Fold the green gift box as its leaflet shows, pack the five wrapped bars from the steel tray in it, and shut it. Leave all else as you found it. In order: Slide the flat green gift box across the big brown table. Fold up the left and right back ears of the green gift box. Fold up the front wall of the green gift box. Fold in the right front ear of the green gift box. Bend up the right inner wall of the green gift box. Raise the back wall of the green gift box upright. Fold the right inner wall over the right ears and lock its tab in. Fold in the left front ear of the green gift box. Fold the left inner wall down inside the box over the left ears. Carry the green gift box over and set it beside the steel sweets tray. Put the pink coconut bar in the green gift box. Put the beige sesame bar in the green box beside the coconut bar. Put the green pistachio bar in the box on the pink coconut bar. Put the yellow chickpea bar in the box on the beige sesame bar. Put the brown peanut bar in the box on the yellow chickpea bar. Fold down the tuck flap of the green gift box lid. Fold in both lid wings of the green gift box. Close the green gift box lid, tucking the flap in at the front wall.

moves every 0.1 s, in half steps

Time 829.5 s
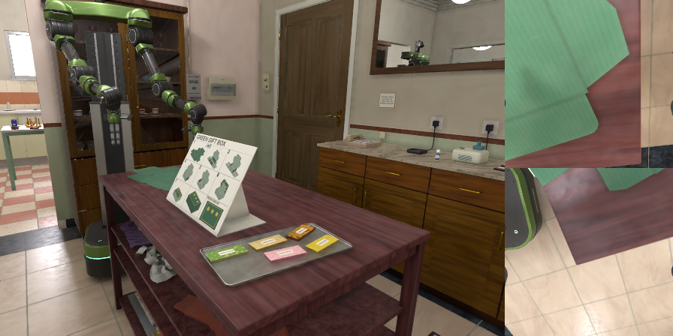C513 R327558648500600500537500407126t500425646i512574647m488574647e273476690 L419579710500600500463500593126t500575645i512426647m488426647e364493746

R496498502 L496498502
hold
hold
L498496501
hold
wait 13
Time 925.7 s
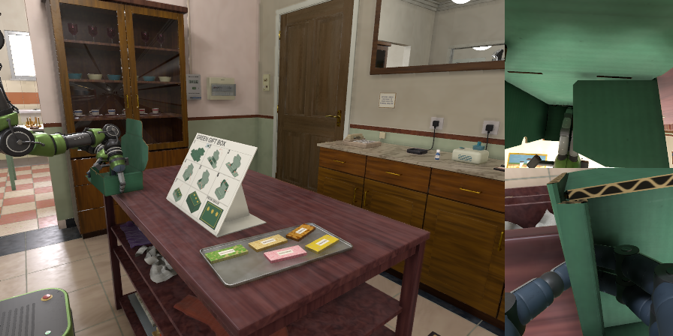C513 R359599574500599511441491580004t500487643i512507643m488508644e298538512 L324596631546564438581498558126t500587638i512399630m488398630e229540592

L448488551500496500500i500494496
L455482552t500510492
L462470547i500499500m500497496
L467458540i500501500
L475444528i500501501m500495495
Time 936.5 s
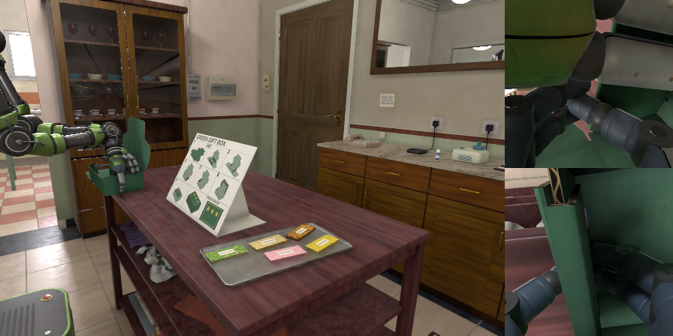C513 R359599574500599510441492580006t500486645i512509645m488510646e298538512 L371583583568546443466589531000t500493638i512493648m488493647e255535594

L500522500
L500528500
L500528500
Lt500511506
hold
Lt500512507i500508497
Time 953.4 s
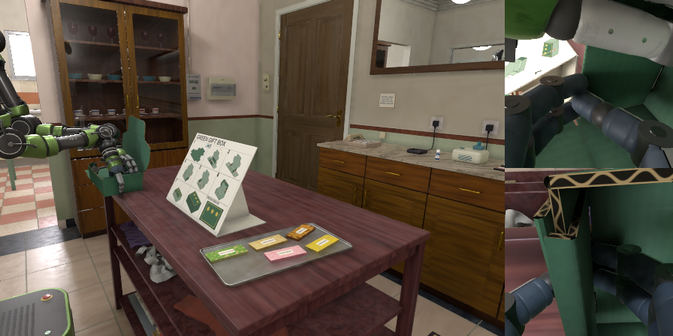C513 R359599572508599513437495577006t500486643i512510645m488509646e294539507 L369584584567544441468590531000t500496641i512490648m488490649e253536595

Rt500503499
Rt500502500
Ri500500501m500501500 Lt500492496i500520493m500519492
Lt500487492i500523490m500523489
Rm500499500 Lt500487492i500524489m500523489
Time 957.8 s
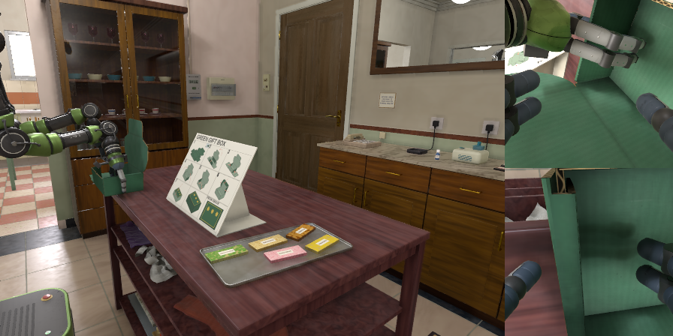C513 R358596575500599517437487577075t500453645i512545646m488545647e296538509 L338565599564555446456583534075t500547645i512454647m488455646e232539592

R498502512492502492500 L376494532506494515500
R498502512492502492500 L376496532506494515500
R498502512491500493500 L378506531506496515500
R498502512491500493500 L382522530505498511500
R500502511491502493500 L391540526503498507500
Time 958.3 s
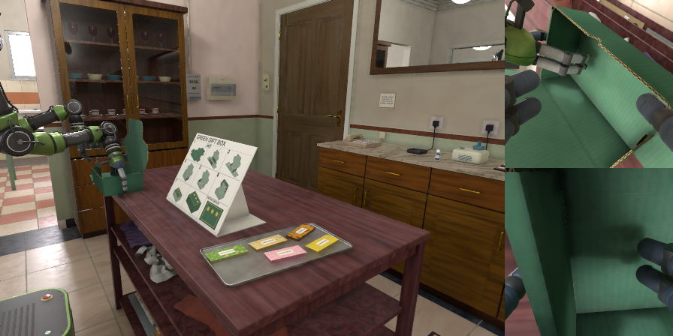C513 R358596578506599510438496578075t500453645i512545646m488545647e297538513 L312566607560564451447577535075t500547645i512454647m488455646e217539583

R499502513492502492500 L407556521
R499502513492502492500 L431566517
R500504511491500493500 L460570513
R500506509491500495500 L484570509
R499508507494500496500 L500570509
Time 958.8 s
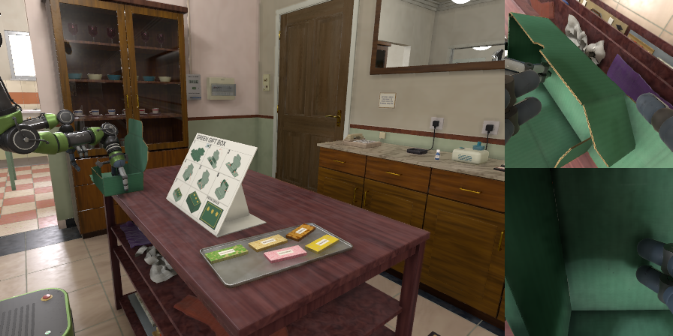C513 R358597580510599504438504579075t500453645i512545646m488545647e299536518 L299578611559565452446576535075t500547645i512454647m488455646e210537575

R497512503 L505558507
R498512501 L504536505
R497514499
R499514498
R498516496
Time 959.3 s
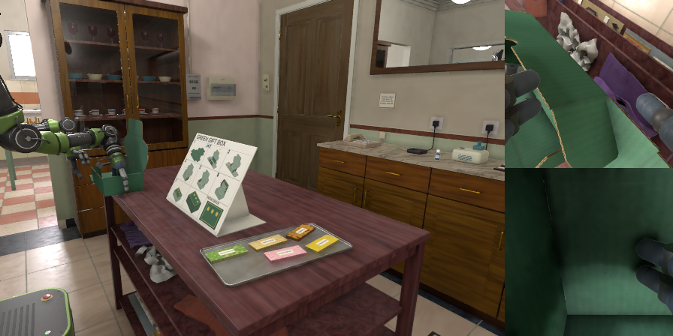C513 R358599581511599502439505579074t500453645i512544646m488545647e299536519 L299587612559565452445576535075t500547645i512454647m488455646e211537575

Ri500502501
Ri500502502
R498514496i500503502
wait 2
Rt500501501i500504503
hold
Ri500505503 L502500499
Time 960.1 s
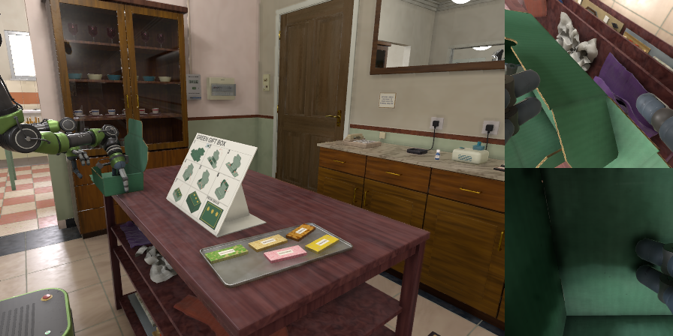C513 R358599581510599503438504579074t500453646i512544646m488545647e299536519 L299587612559565452445576535075t500547645i512454647m488455646e211537576

Rt500501500 L504500498
hold
Ri500506502
hold
L500498500
Ri500507502
Rt500500499 L506498504500502500500
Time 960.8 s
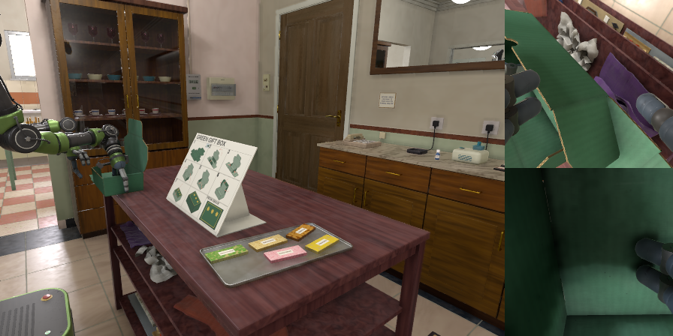C513 R358599581510599504438503579074t500454646i512544647m488545647e299536519 L300587612559565452445576535075t500547645i512454647m488455646e211537576

L518500512500506500500
Ri500508501 L527500521500508500500
L528498529
Ri500509501 L526498535500504500500
L526498535
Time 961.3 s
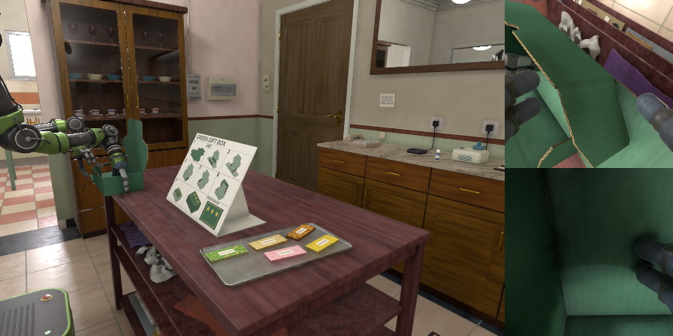C513 R358599581510599504438503579074t500454645i512544647m488545647e299536518 L305587617557565450447576538075t500547645i512454647m488455646e217539581

L530498533
Ri500509501 L536498532503500497500
Ri500510501 L542500527505500496500
L551502522506502493500
L558504512504506494500
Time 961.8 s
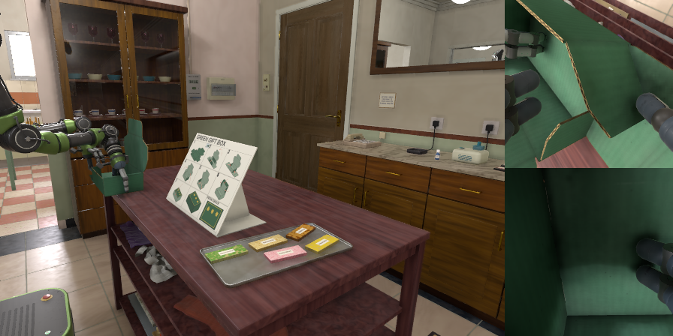C513 R358599581510599504438503579074t500454645i512544646m488545647e299536518 L314587623558564451449576540075t500547645i512454647m488455646e224539587

L561504500503514497500
Ri500511501 L562502488501522497500
L559498476500526500500
L553498466500528500500
L546496456500528500500
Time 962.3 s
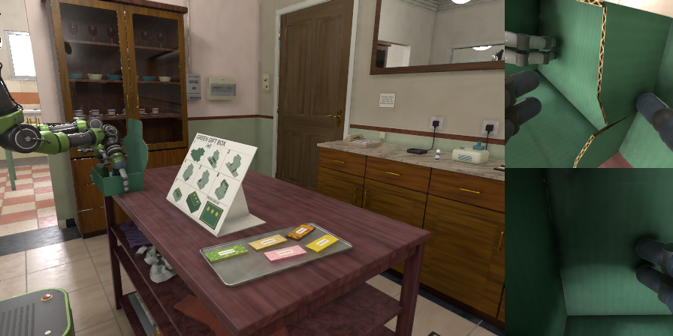C513 R358599581510599503438503579074t500454645i512544646m488545647e299536518 L326587619550564442457577548075t500547645i512454647m488455646e234539594

Rt500500501 L538498451500528500500t500500501
Ri500512501 L528498444499526498500
L518500440499526498500
L508500438499526498500
L500500439500526500500t500499500
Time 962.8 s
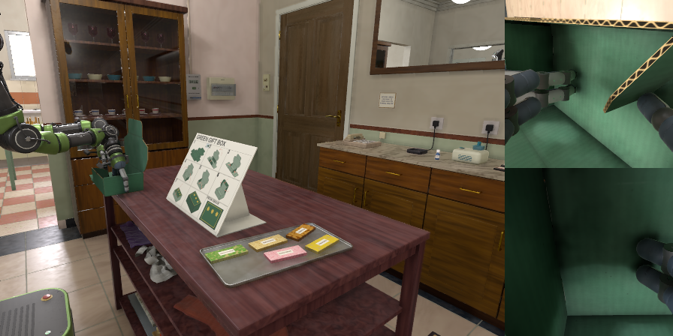C513 R358599581510599503438503579074t500454646i512545646m488545647e299536518 L331587606538564433468577555076t500548646i512454647m488455646e238539595

Ri500512501 L491502443500524500500
L485502450500520500500
Ri500513501 L482502458500518500500t500498500
L484502468499514498500
L488502481
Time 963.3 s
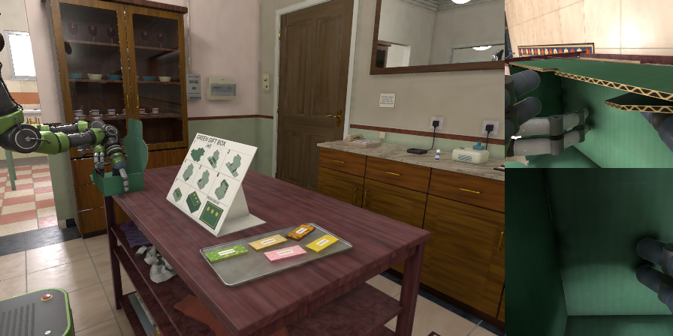C513 R358599581510599503438503579074t500454646i512545646m488545647e299536518 L327588597528564429476577560075t500547646i512454647m488455646e236539593

hold
Ri500513501
L504498509500496500500
L515496529500488500500t500499499
Ri500514501 L522496550500478500500
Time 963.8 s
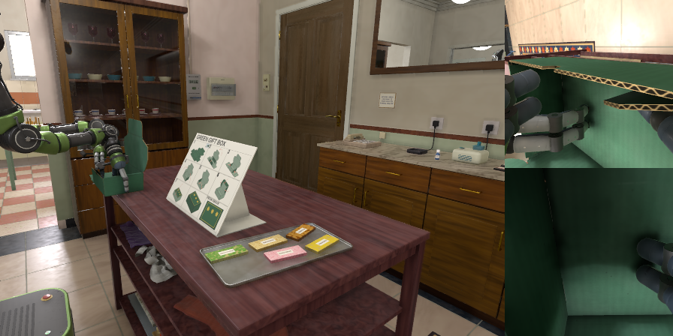C513 R358599581510599503438503579074t500454646i512545646m488545647e299536518 L328587599531564429475577559074t500546645i512454647m488455646e236539593

L520496561500474500500
L510498568501472502500
L499498568501472502500t500501500
L486500567500470500500
L473500564500470500500
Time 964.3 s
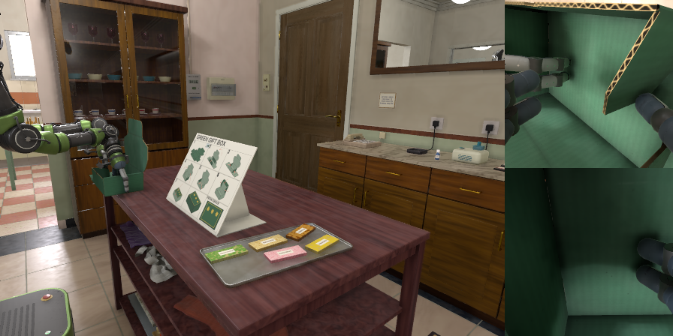C513 R359599581510599503438503578075t500454646i512545647m488545647e299536518 L330587613544564437463577552074t500546645i512454647m488455646e238539595

L455500563500466500500
L434496568500458500500
L416496572500452500500
L406494574500448500500
Ri500514500 L405496572501448502500
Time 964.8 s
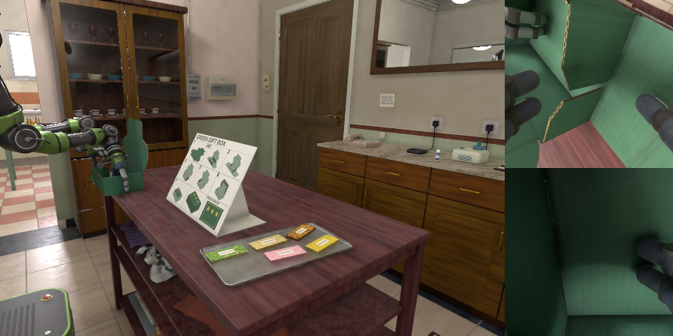C513 R358599581510599503438503579074t500454646i512545647m488545647e299536518 L315586629562564455448577537074t500546645i512454647m488455646e227540590

L407498571501452502500
L411504567501458502500
Ri500515500 L418512562500468500500
L422524556500478500500
L426534552
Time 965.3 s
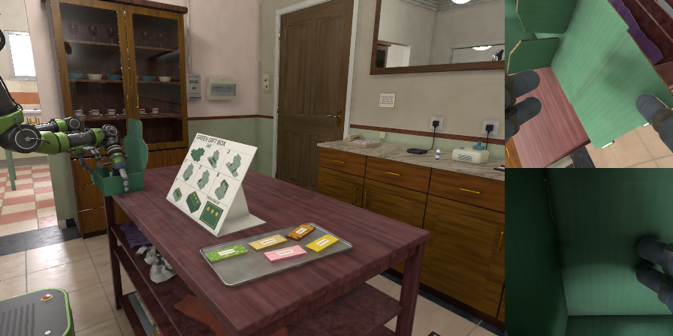C513 R359599581510599503438504579075t500454646i512545646m488545647e300536518 L297588643572564472440577522074t500546645i512454647m488455646e222539582

L441534541
L465522524501498502500
L485510511
hold
hold
hold
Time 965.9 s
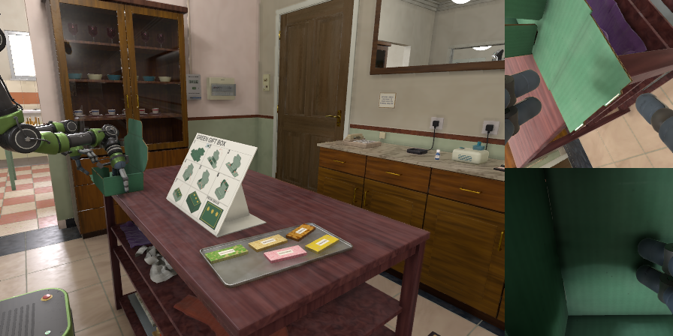C513 R359599581510599503438504579075t500454646i512545646m488545647e299536518 L290592648572564474439577521074t500546645i512454647m488455646e223539581

L503518497
L506534493502500499500
L513538490
L521528489
L532514488
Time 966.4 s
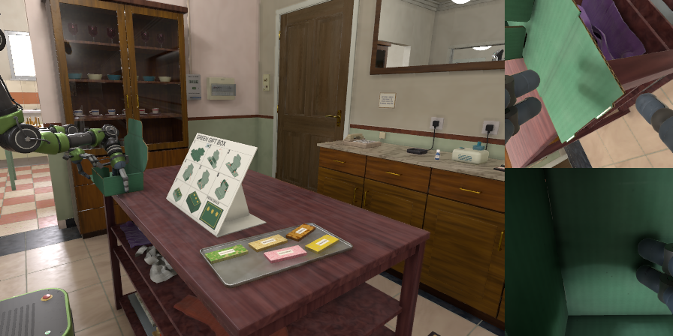C513 R359599581510599503438504579075t500454646i512545646m488545647e299536518 L292598646572564474440577522074t500546645i512454647m488455646e223539581

L537506486
Ri500515501 L540502487
L539498485
L532488488
L520476491
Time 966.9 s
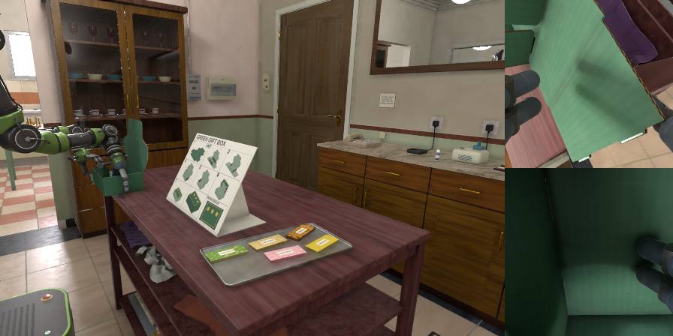C513 R359599581510599503438504579075t500454646i512545647m488545647e299536518 L301597643572564474439576522075t500546645i512454647m488455646e223539583

L511462495
L506452498t500500501
Ri500516500 L507442497500504500500
L510432493500506500500
L519424488499510498500
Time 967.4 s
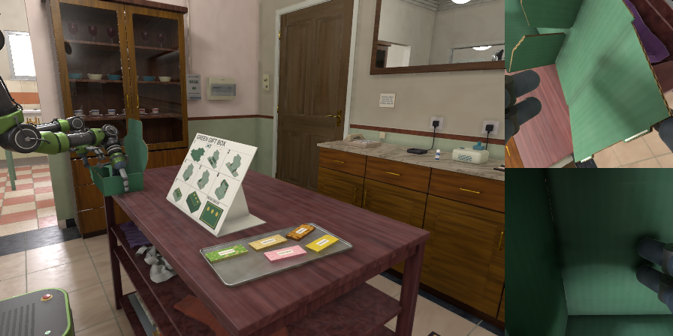C513 R359599581510599503438503579075t500454646i512545647m488545647e299536518 L302587642572565473440576523075t500547646i512454647m488455646e223539583

L522420480501514497500
L527420473502516495500
L532422464506518493500
L535428456507518491500
L539434448509518490500t500498500
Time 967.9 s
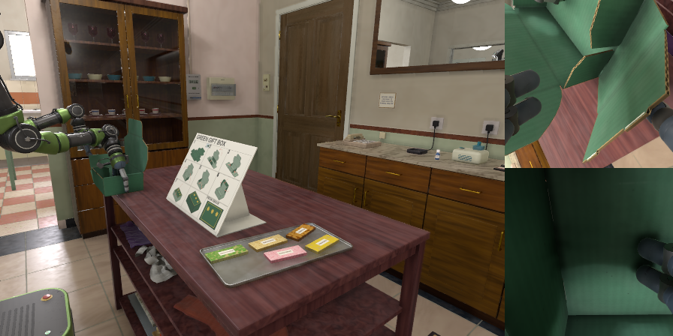C513 R359599581510599503438504579075t500454646i512545647m488545647e299536518 L309569635570563467446578533076t500548646i512454647m488455646e223539585

L543442442508518488500
L545450439508518488500
L547460438507512491500t500497499
L543468438507506491500
L540478441
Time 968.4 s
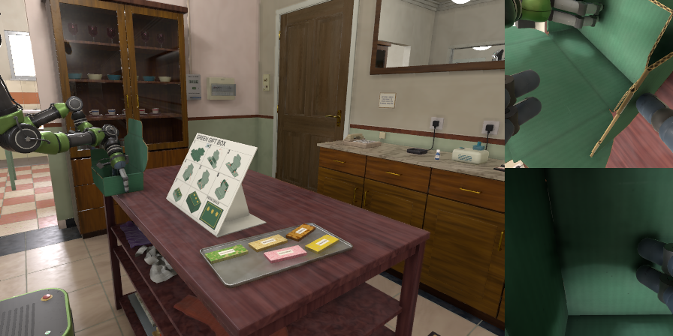C513 R359599581510599503438503579075t500454646i512545647m488545647e300536518 L319560622572560464455579542075t500546645i512454647m488455646e222539585

L534486448t500498500
L522492466
L511494484
L498478501
L490458513
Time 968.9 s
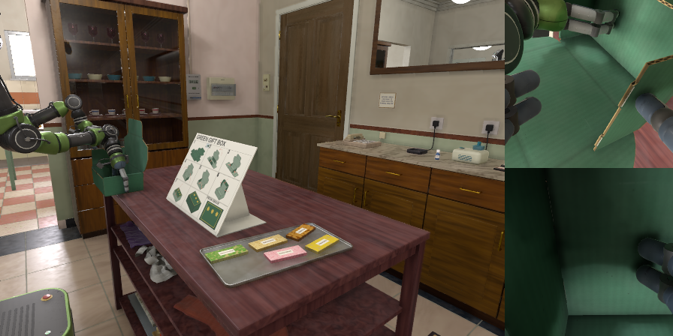C513 R359599581510599503438503579075t500454646i512546647m488545647e299536518 L322557617572559464456579542074t500546645i512454647m488455646e221539586

L480450530503504501500
Ri500516499 L472458547506508504500t500500501
L461488567510514509500
L453518582515518513500
Ri500516500 L448540590514520518500t500501500
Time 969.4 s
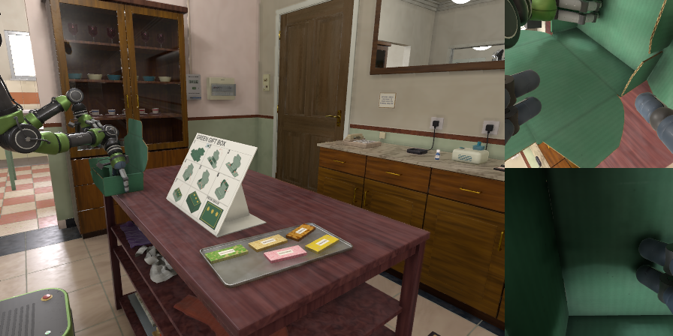C513 R359599581510599503438504579075t500454646i512546646m488545647e299536518 L315553629566565462456574551074t500546646i512454647m488455646e226540589

L447548595513522520500
L447550595512522523500
L447550595511522526500
Ri500515501 L448552592511522526500
L450552590510522524500
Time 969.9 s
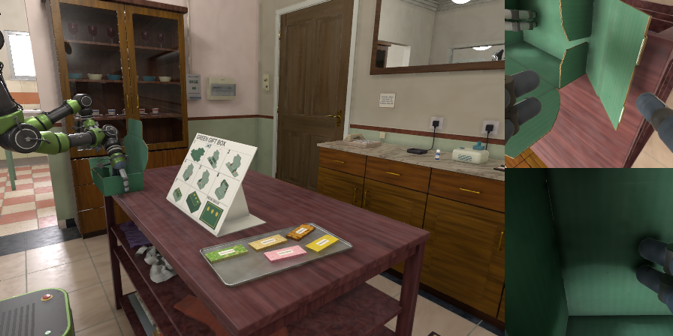C513 R359599581510599503438504579075t500454646i512546646m488545647e299536518 L303564649547578459454562564075t500547646i512454647m488455646e234539597

L456558578511518519500
L464564562509514516500
L474568542507510510500
L484570524
L490572513
